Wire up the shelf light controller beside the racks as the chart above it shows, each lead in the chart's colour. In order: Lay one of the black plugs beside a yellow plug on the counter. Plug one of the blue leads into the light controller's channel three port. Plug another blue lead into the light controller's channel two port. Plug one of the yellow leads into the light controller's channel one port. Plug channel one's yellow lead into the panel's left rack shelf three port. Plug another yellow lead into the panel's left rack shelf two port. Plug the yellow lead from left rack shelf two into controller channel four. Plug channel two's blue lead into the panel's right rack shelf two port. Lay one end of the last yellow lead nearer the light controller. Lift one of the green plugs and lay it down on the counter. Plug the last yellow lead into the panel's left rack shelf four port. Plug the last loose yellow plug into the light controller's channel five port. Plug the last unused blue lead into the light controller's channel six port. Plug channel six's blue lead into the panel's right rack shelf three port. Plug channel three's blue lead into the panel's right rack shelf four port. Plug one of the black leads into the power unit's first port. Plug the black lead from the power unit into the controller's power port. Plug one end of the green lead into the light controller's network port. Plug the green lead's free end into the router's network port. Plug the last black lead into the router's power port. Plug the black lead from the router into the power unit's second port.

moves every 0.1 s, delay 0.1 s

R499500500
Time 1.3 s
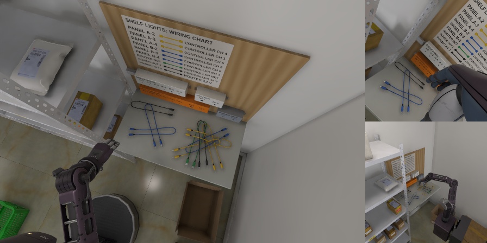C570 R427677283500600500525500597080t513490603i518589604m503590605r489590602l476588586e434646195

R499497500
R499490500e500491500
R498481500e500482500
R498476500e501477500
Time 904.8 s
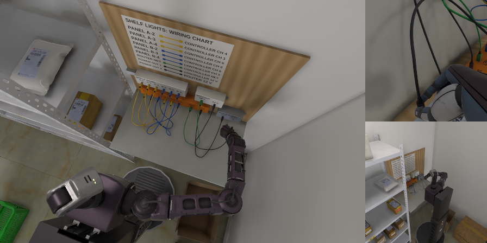C570 R567755328558564550418545536002t511528604i513548606m506537557r492535550l482534546e540697238

R504500519499495499500
R502501510
hold
hold
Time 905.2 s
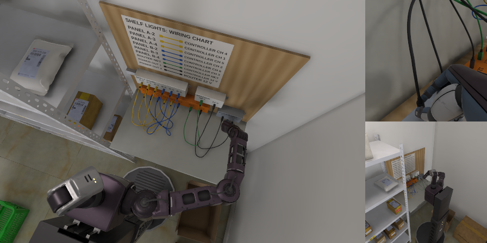C570 R568755334555565553417547530002t511528604i513548606m506537557r492535550l482534546e539698247

hold
hold
hold
R499499499
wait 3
R498500500504502498500t501509498i501492498
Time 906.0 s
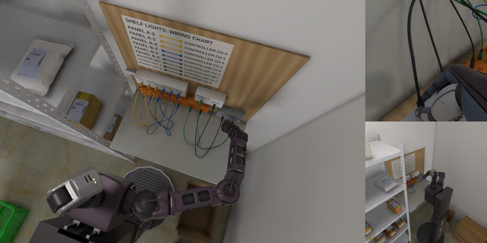C570 R568755334555565553417547530002t511528604i513548606m506537557r492535550l482534546e539698247

R498501501507503497500t501510497i501491497m500500499r499501499l500500499
R498501501m500500498
R499500502502501499500i502490497r500501498
R500499503t502509497m500501498l500501499
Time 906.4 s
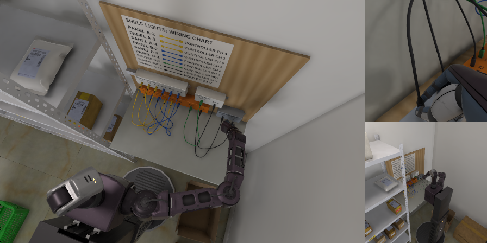C570 R568756334558560555419547535001t511529604i513548606m506537556r491535550l482534545e539699245

hold
R499499502500499500500
R499499502
R499499502499498501500
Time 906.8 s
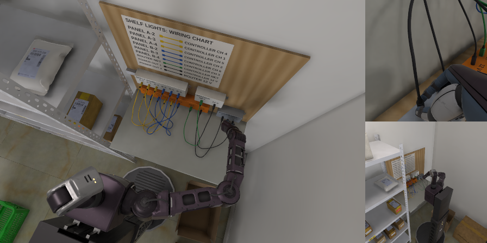C570 R569756335559560555419547535001t511529604i514548606m506538554r492536548l482535544e539699246

R500499502499498500500
R500499502499497500500
R500499503499497500500t501511497i501489496m500500499r499500499l500500499
R500499503499498501500t501513496i501487495
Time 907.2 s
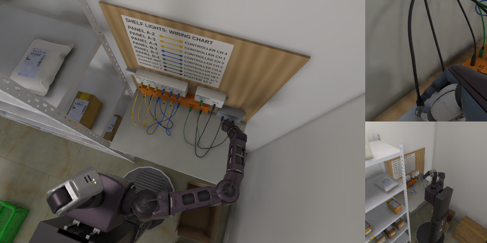C570 R569756336557561556418547532001t511529604i514548606m506538554r492536548l482535544e539700247

Rt501514495i502485494
Rt502516494i503484493
Rt502518493i503483492r500501499
Rt502519493i503482492
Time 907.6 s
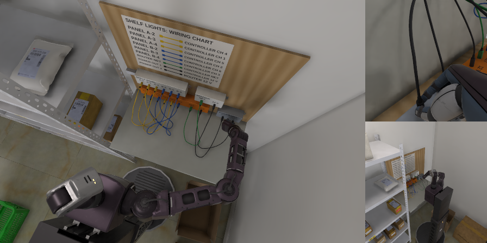C570 R569755336555562556417546530001t511529604i513547606m506538553r491536547l482535543e539700248

R500499502499499499500t502522491i503479490
R499500502499498500500i500478490
R500500504498497500500t503522491
R501499505498496500500i504478489
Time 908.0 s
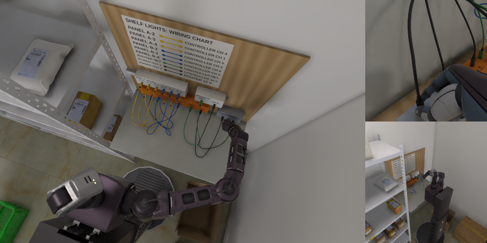C570 R569755336554562557417547529000t511529604i514547606m506538553r491536547l482535543e539700249

R501499507498495501500
R501499507498495501500
R501499508498496501500
R502499509498496500500
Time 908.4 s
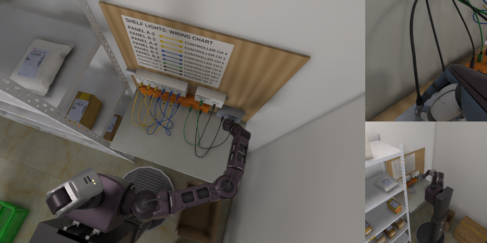C570 R570755337550564558414547522001t513529604i513547606m506538553r491536547l482535543e538700252

R502499511499496500500
R503500512499496500500
R503500512499497500500t499522491m500500499
hold
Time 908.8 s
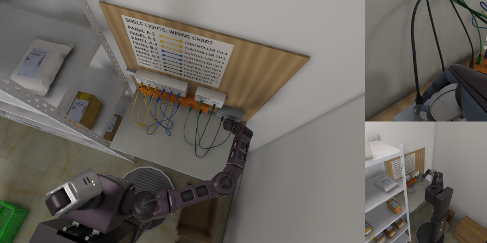C570 R570755338547566559413546517001t515529604i513547605m506538553r491536547l482535543e537701257

R501501506502503499500t500521491i505476489
R499502504505509498500
R498502501507513497500
R496502498507513498500
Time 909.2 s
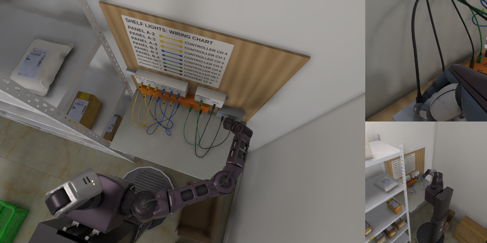C570 R570755339549565558414547520000t516530604i513548606m506538552r491536547l482535543e537701255

R496502498506510498500
R497501498
R498500499501502500500t502516494i503484493
Rt502511497i502490496
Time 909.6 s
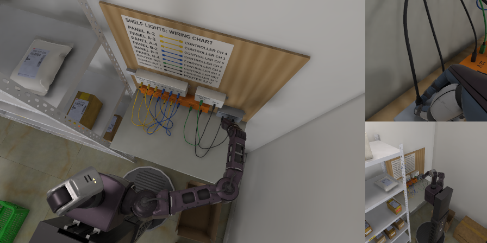C570 R569755338559559555419547535001t513529604i513547606m506538552r491536547l482535543e539700249

hold
hold
Rt503512496
Rt501506498i500495498
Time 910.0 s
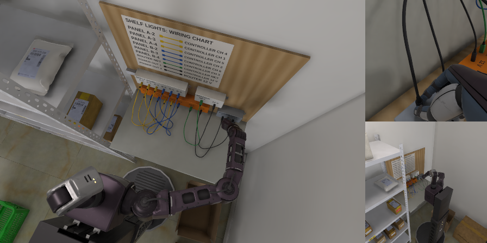C570 R569755338559560555419547536002t513528605i514547606m506538552r491536547l482535543e539700249

Rt500499500i500499500
Rt500498500i500502500
Rt500496500i500504500
R499499499t500493499i499509499m500500502r500500501l500500501
Rt500495500m500499506r500498505l500500503
Rt500498500i499505500m500499504r500499503l500499503
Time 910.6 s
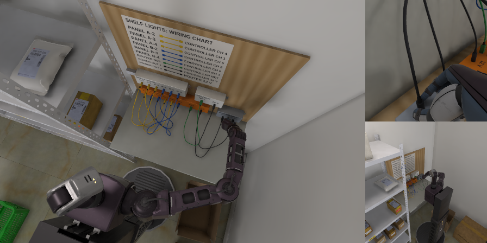C570 R570756338559560555419547536011t513522604i513554605m506538553r491536547l481535543e539700248

Rm500499506r500498505l501498504
R497497499r500500503l501499503
R494492496i500499500m499500504l500500502
R491487492r500500502l500500501
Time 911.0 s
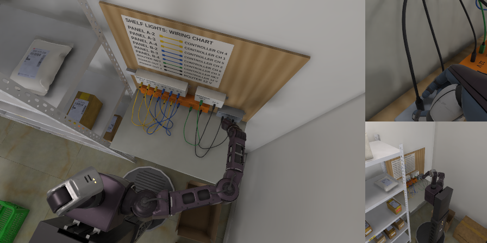C570 R569755338559560555419547536012t513522604i512557606m506536560r491534553l482533548e539700248

R490484487m500500502l500499502
R490480481l501499502
R489474474r500500501
R488470469t500494500i500506500
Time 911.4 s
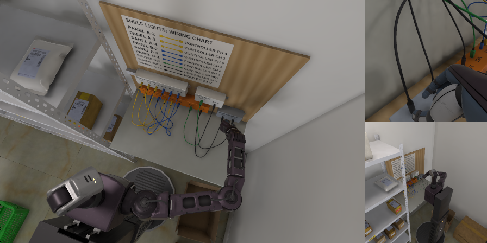C570 R565748332559560555419547536012t513522605i512557606m506536562r491534554l482533550e540697241

R488468468
R488469468t500490500i500510500
R489468468t500491500i500508500
R490472470t500491500i500508500
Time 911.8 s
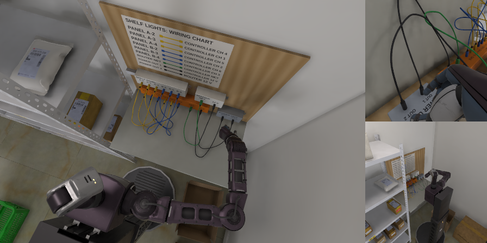C570 R561736319559559555419547536024t513514605i512565606m506536562r491534555l482533550e539692227

R493477477t500490500i500509500
R495486486t500493500
R497493494
hold
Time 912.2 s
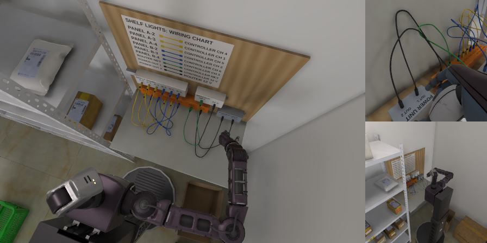C570 R558728311559559555419547536039t512504605i512575606m506536562r491534555l482533550e537689217

hold
hold
hold
hold
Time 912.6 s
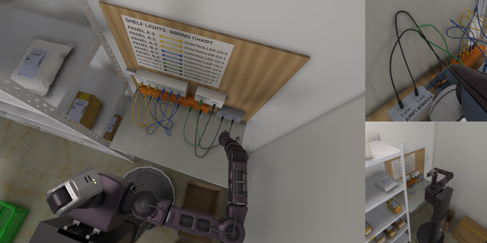C570 R558728311559560555419547536040t513503605i512575606m506536562r491534555l482533550e537689216

hold
hold
hold
hold
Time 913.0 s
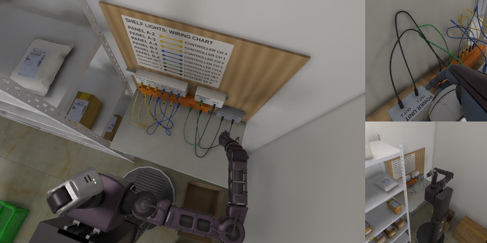C570 R558728311559560555419547536040t513503605i512575606m506536562r491534555l482533550e537689216

done
